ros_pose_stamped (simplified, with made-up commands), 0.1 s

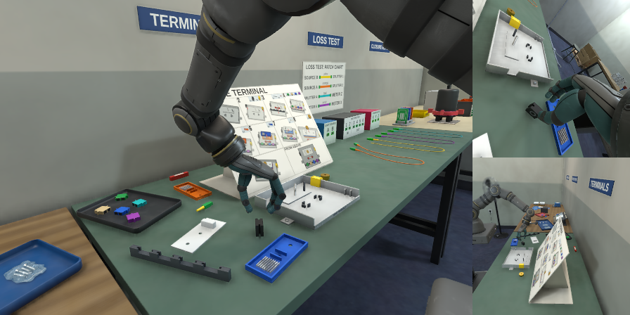R 454 -146 58, 0 0 -100, -76 -64 0, 28, tips 13 19 104, 20 59 105, 6 60 105. Base. Camera 174 239 292, 63 -73 -27, -76 -65 -5
pose: {position: {x: 0.4541, y: -0.1461, z: 0.0578}, orientation: {x: 0.907, y: -0.421, z: 0.001, w: 0.001}}
gripper: {position: 0.0278}
thumb: {thumb_x: 0.0126, thumb_y: 0.0191, thumb_z: 0.1042}
index: {index_x: 0.0199, index_y: 0.0594, index_z: 0.1050}
middle: {middle_x: 0.0055, middle_y: 0.0598, middle_z: 0.1048}
base: {forward: 0.0000, left: 0.0000, turn_left: 0.000}

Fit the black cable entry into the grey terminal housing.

pose: {position: {x: 0.4542, y: -0.1444, z: 0.0530}, orientation: {x: 0.906, y: -0.422, z: 0.000, w: 0.000}}
gripper: {position: 0.0279}
thumb: {thumb_x: 0.0130, thumb_y: 0.0196, thumb_z: 0.1042}
index: {index_x: 0.0196, index_y: 0.0590, index_z: 0.1050}
